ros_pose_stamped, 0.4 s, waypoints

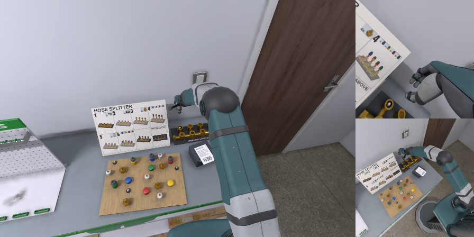R 761 154 222, 9 2 -100, 98 19 9, 21, tips 15 29 124, 24 65 125, 6 65 126. Base. Camera 20 171 928, 69 -1 -73, -2 -100 0
pose: {position: {x: 0.7614, y: 0.1536, z: 0.2220}, orientation: {x: 0.634, y: 0.772, z: 0.035, w: 0.029}}
gripper: {position: 0.0213}
thumb: {thumb_x: 0.0154, thumb_y: 0.0288, thumb_z: 0.1243}
index: {index_x: 0.0241, index_y: 0.0649, index_z: 0.1249}
middle: {middle_x: 0.0064, middle_y: 0.0652, middle_z: 0.1255}
base: {forward: 0.0000, left: 0.0000, turn_left: 0.000}

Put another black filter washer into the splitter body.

pose: {position: {x: 0.7164, y: 0.2311, z: 0.2304}, orientation: {x: 0.587, y: 0.808, z: 0.036, w: 0.028}}
gripper: {position: 0.0215}
thumb: {thumb_x: 0.0152, thumb_y: 0.0289, thumb_z: 0.1248}
index: {index_x: 0.0244, index_y: 0.0652, index_z: 0.1249}
middle: {middle_x: 0.0064, middle_y: 0.0658, middle_z: 0.1252}
base: {forward: 0.0002, left: 0.0000, turn_left: 0.000}
